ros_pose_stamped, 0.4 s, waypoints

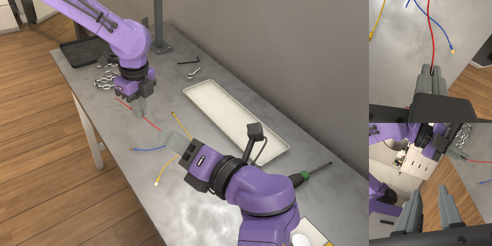R 465 -100 1044, -16 97 -18, 63 -4 -78, 26. L 496 108 927, 0 -2 -100, -95 -30 0, 4. Camera 285 -375 1431, 42 55 -72, 83 -56 5
right_pose: {position: {x: 0.4647, y: -0.0998, z: 1.0444}, orientation: {x: -0.703, y: -0.308, z: -0.156, w: 0.622}}
right_gripper: {position: 0.0263}
left_pose: {position: {x: 0.4959, y: 0.1075, z: 0.9270}, orientation: {x: 0.807, y: -0.590, z: 0.009, w: 0.009}}
left_gripper: {position: 0.0042}

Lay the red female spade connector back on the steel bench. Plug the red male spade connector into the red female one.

right_pose: {position: {x: 0.4649, y: -0.0992, z: 1.0444}, orientation: {x: -0.703, y: -0.308, z: -0.156, w: 0.622}}
left_pose: {position: {x: 0.4933, y: 0.1154, z: 0.8496}, orientation: {x: 0.804, y: -0.594, z: 0.000, w: -0.002}}
left_gripper: {position: 0.0000}
